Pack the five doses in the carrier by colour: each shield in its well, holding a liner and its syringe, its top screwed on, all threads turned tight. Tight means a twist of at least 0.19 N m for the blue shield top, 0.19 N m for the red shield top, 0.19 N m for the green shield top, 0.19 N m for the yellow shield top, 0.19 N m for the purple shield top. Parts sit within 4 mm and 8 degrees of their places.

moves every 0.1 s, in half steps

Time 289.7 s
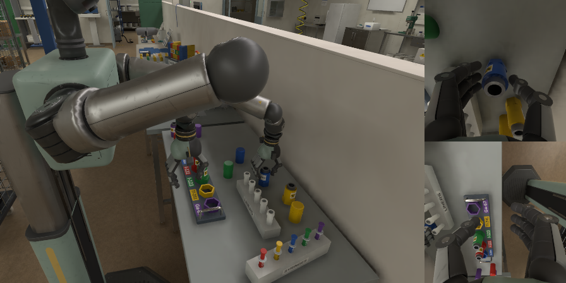C529 R485624413500600500404500471057t500462645i523536646m500537647r477536646e511524351 L561666474495600499599505514050t500535645i523467647m500467647r477467647e491567478

hold
hold
L496498500t500496500i500503500m500504500r500504500
L496498498t500495500i500505500m500505500r500506500
Lt500495500i500505500m500506500
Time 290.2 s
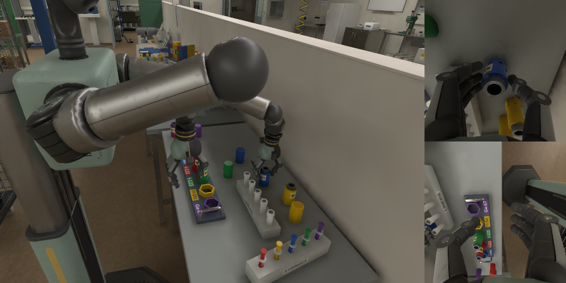C529 R485624413500600500404500471057t500462645i523536646m500537647r477536646e511524351 L561666473495600499599505514043t500532645i523471647m500471647r477471647e491568478

L494496501t500495500i500505500m500506500r500506500
Lt500494500i500505500m500501500r500506500
Lt500499499i500505500r500506499
Li500505500r500506499
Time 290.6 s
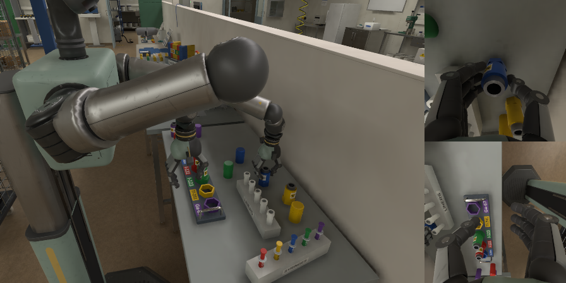C529 R485624413500600500404500471057t500462645i523536646m500537647r477536646e511524351 L561666473495600499599505514041t500529645i523476646m500471647r477478647e491567478

Li500505500r500505500
Li500505500r500504500
Li500505500r500504500
Lt500501500i500505500r500505500
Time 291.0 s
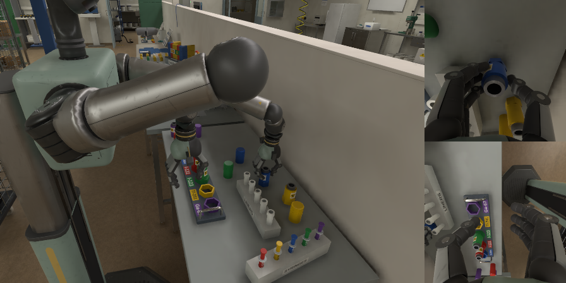C529 R485624413500600500404500471057t500462645i523536646m500537647r477536646e511524351 L561666473495600499599505514042t500530645i523481647m500471647r477483646e491567478

Li500500499
Li500501500m500502499r500499500
Lt500488497i500507498m500508498r500505498
Lt500479494i500512497m500512497r500510496
Lt500478493i500512496m500513497r500511496
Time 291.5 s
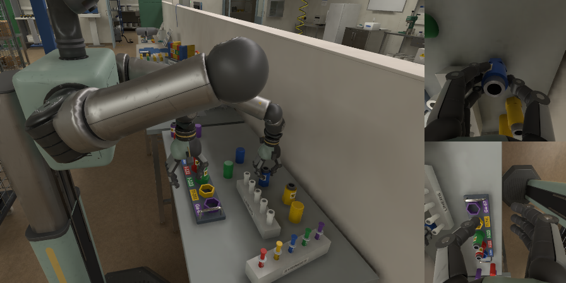C529 R485624413500600500404500471057t500462645i523536646m500537647r477536646e511524351 L561666473495600499599505514038t500528644i523483647m500472647r477486646e491567478

Lt500479493i500512496m500514497r500511496
Lt500478492i500513495m500515496r500511496
hold
Lt500479493i500512496
L494494501m500514496r500510496
L494484501
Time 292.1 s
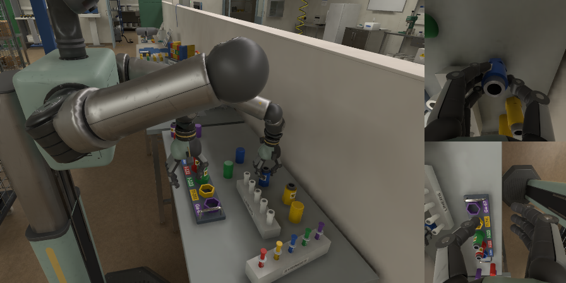C529 R485624413500600500404500471057t500462645i523536646m500537647r477536646e511524351 L561666473495600499599505514037t500528644i523484646m500473647r477486646e491567478

L494468502t500477492i500513495m500515496
L490444505t500474490i500514494m500517495r500512495
L482428505t500472489i500516494m500518495r500514495
L471422510t500470487i500516493m500519494r500514494
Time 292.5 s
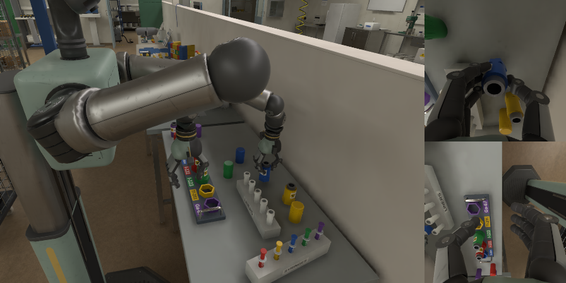C529 R485624413500600500404500471057t500462645i523536646m500537647r477536646e511524351 L561659474495600499599505514037t500527644i523484646m500473647r477486646e491559484

L457430518
L436446529i500515494
L417458539
L406468546
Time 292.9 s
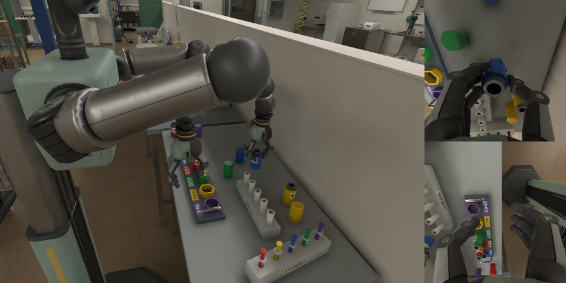C529 R485624413500600500404500471057t500462645i523536646m500537647r477536646e511524351 L549646480496600500599504514037t500527644i523485646m500473647r477487646e485546506

L404478546
L401482544
L403482544
L403482544500498502500
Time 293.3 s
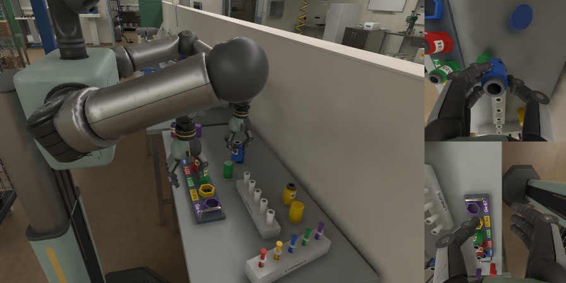C529 R485624413500600500404500471057t500462645i523536646m500537647r477536646e511524351 L528642490496600500599504514037t500527644i523485646m500473647r477487646e473542528

L403482544e438488569
L405482544e433486564
L406482546e429490560
L405482544e425498559
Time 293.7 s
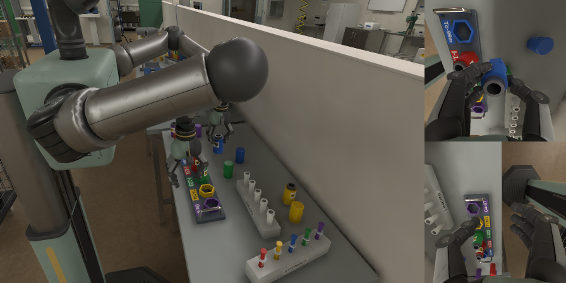C529 R485624413500600500404500471057t500462645i523536646m500537647r477536646e511525351 L508640501496600500599504515037t500527644i523485646m500473647r477487646e457539544

L407482544e420498555
L409486542e422500547
L415492539e425508540
L434508530e444516529
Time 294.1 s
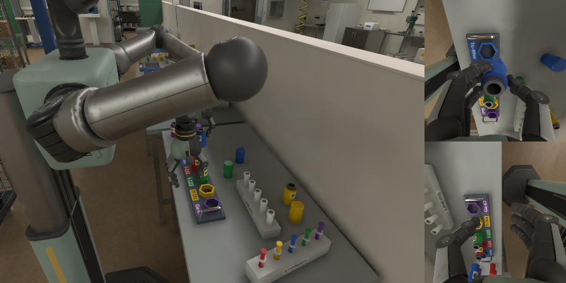C529 R485624413500600500404500471057t500462645i523536646m500537647r477536646e511524351 L489638511496600500599504515037t500527644i523485646m500473647r477487646e439540555

L456526520500498502500e471522514
L479538508e493522507
L492538501e508518499
L498522498e510510497
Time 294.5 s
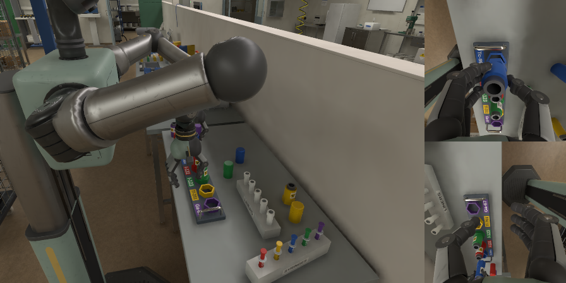C529 R485624413500600500404500471057t500462645i523536646m500537647r477536646e511524351 L483646514495600500599505516037t500527644i523485646m500473647r477487646e435545558

L498508496e508504497
Le502500500
hold
hold
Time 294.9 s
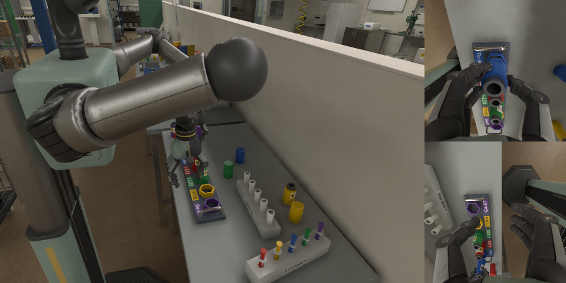C529 R485624413500600500404500471057t500462645i523536646m500537647r477536646e511524351 L483648514495600500599505516037t500527644i523485646m500473647r477487646e435546558

hold
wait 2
L500492496
L501492494
L501492494
